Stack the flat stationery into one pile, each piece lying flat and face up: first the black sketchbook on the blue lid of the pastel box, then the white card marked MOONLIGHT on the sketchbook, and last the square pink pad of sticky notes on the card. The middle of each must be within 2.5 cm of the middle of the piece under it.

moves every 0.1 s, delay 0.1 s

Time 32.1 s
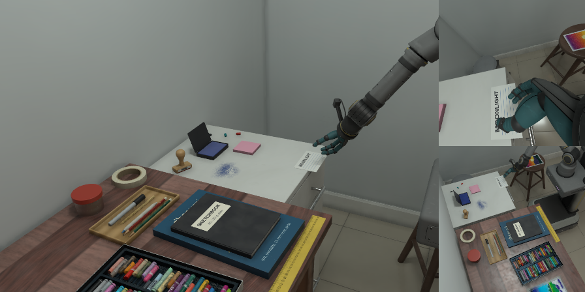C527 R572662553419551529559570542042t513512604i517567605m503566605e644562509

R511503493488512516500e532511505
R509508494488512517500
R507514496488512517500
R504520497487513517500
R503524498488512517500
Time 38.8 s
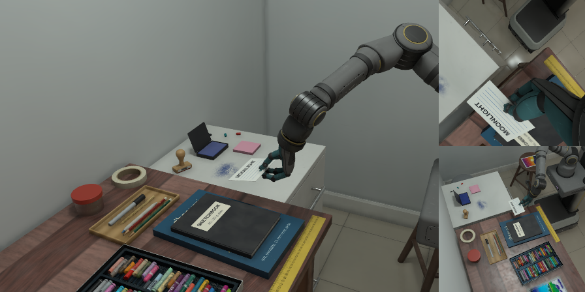C527 R513635473426549545542587475000t513537603i518543605m504544605e601570494

R465501445496500495500
R467504447497500496500
R470509452498500497500
R473512458t504529482m500485490
R482510472499500500500
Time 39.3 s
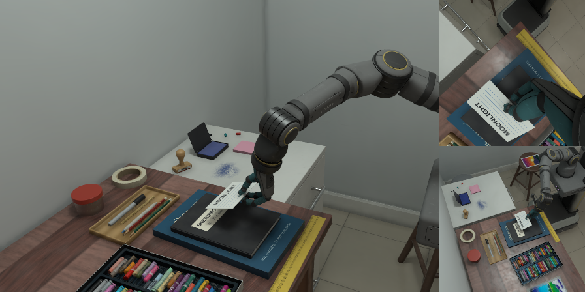C527 R499638450430556544548583471000t513537603i518543605m504544605e585580475

hold
hold
hold
hold
hold
hold
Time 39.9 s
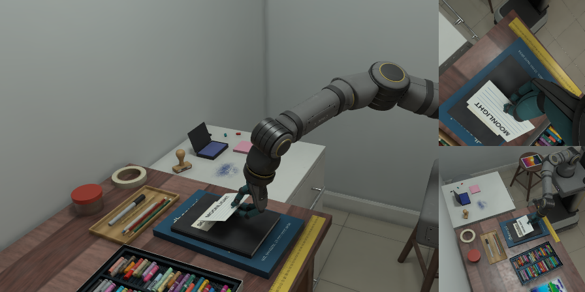C527 R497639447429556543548583471000t513537603i518543605m504544605e583582471

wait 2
R500505502497500496500
R500512502495501492500
R500516501495501492500
R500514501497501494500
R500508501
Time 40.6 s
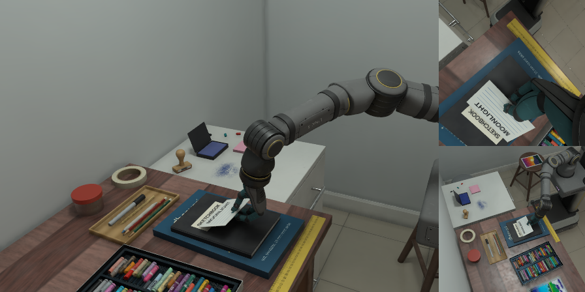C527 R497644447435564541554577466000t513537603i518543605m504544605e581586469

hold
hold
hold
Rt503522489i498480489m500488493
R500499501499500500500t501508497i499493497m500496498
R499498502t500499500i500501500m500501500
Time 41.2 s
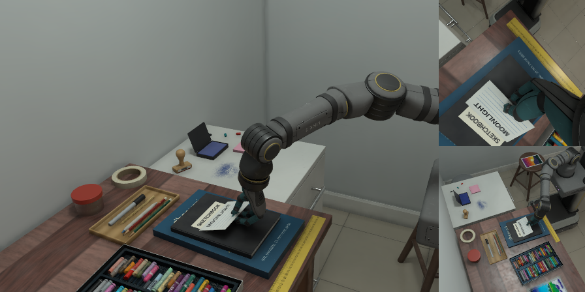C527 R497645447435564541555577466000t513536603i518544605m503544605e581587469

R498497502i500501500m501501500
R498497503t500499500i500501500m501501500
R498497502t500498499i500502499m501502499
R498497502500500499500t500494500i500506499m500506499
R498497502t500486501i500513500m500512500
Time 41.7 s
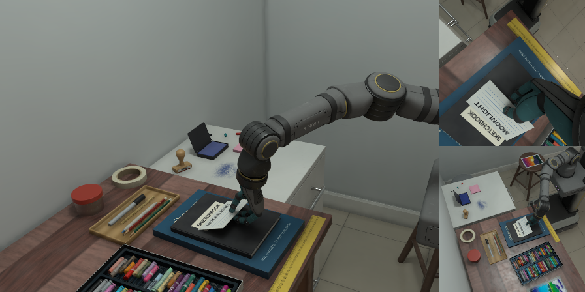C527 R496644448436565540555576465003t513533603i518548605m505548605e581588468

R498497502t500482502i500516501m499516501
R499497502499500500500t500480501i500517500m499517500
R499497502t500481500i500517500m499517500
R498497503499500499500t500481500i500518500m499518500
R498497503
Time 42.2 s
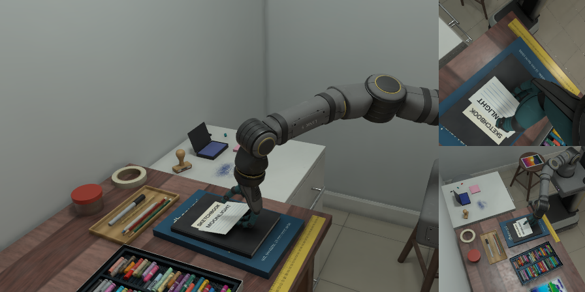C527 R495643448436566540556575465055t513505605i518573606m504572605e580588467

R498498502m500511500
R498499502i500507499m500509499
Ri500507499m500508499
R498500502499500499500i500507499m500508499
R498500502
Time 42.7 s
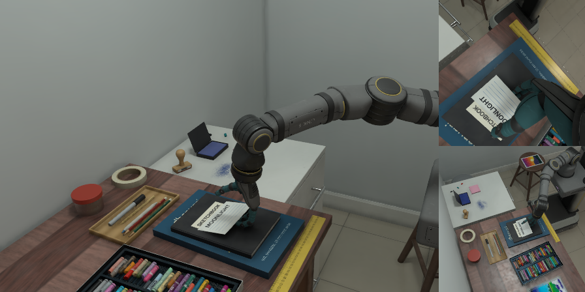C527 R494641449437566540556575464070t513498604i517579606m503581605e580589465

R498500502i501506499
R498500502500500499500
R498499502
R498499502499500499500m500503500
R498499502m500501500
